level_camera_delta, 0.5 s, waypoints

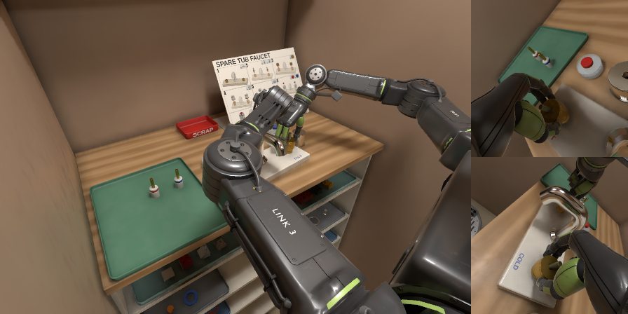R 176 443 721, 1 100 0, -82 0 -57, 35, tips 15 21 124, 24 71 125, 6 72 125, -10 43 56, -22 42 51. L -7 439 580, 0 100 0, 98 0 21, 35, tips 13 -21 124, 24 -71 125, 5 -71 125, -10 -43 56, -22 -42 51. Base. Camera 505, -1 57 82, 100 1 0

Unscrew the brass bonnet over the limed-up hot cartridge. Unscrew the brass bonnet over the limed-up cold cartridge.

R499500500501575499523t500489500i499512500m500511500r500498504l500499504 L499501500500574499523t502512500i500489500m501488500r500503505l501502504 B500500500
